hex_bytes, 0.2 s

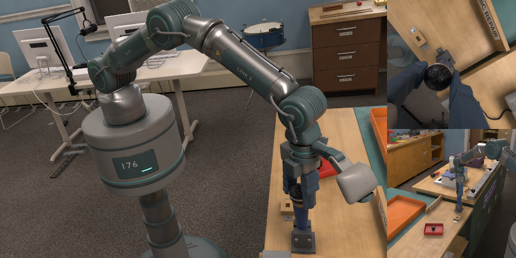R 158 593 657, 0 100 1, 45 1 -89, 50. Camera 751, -9 47 88, 98 19 0

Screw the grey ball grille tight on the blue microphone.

7B27F88017FD812AFB8C0
